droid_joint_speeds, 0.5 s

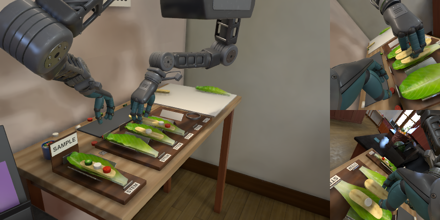R joints 9 22 -77 114 18 -57 -22, 173 110 101, 15 2 -99, -11 99 0, 27, tips 15 26 124, 23 67 125, 6 68 126, -10 42 59. L joints -7 60 -39 119 65 -41 -44, 288 192 95, -1 0 -100, -25 97 0, 30, tips 15 -24 125, 24 -69 126, 6 -69 126, -10 -40 66. Torso joints 582. Base. Camera -430 745 479, 57 -73 -37, -78 -62 2

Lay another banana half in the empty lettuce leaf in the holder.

[-0.02, -0.36, -0.10, -0.28, -0.12, -0.05, 0.04, 0.87, 0.002, 0.000, 0.000, 0.000, 0.000, 0.000, 0.000, 0.000, 0.000, 0.000, 0.000, 0.000, 0.47, -0.34, 0.02, -0.50, 0.13, -0.25, -0.02, 0.68, 0.000, 0.000, 0.000, 0.000, 0.000, 0.000, 0.000, 0.000, 0.000, 0.000, 0.000, 0.000, 0.000, 0.000, 0.000, 0.000]
